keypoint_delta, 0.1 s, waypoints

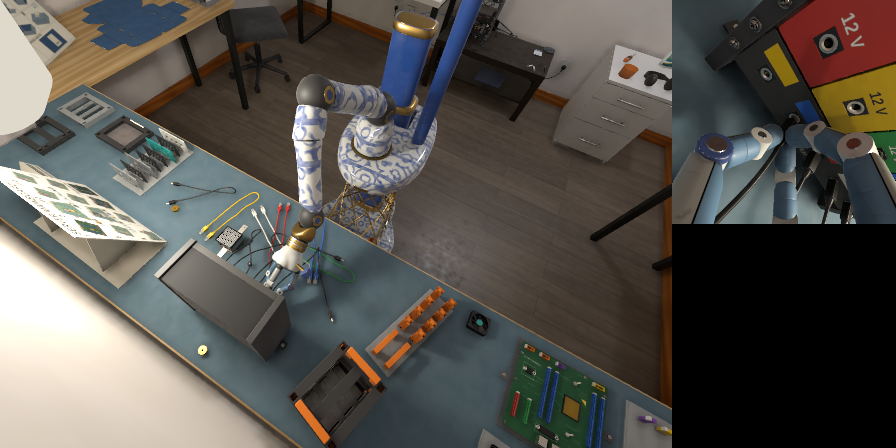R -131 884 300, -44 53 -72, -88 -42 23, 5, tips 0 -10 146, 9 5 143, -8 6 146. Base. Camera 953, 6 85 52, 100 -7 0

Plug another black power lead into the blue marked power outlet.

R495499492497501503505505501t500505498i500500500m506495496 B500500500
